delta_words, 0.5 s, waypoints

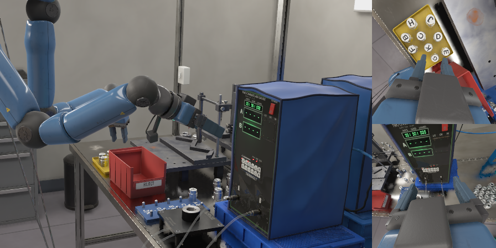R 67 309 1215, 73 49 49, 56 0 -83, 94. L -260 565 1959, 10 95 31, 96 -1 -27, 39. Base. Camera 707, 1 24 97, 100 -4 0

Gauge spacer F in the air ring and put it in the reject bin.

R right 0 L left 69 down 64 away 28 tipnear 1 ccw 15 B500500500
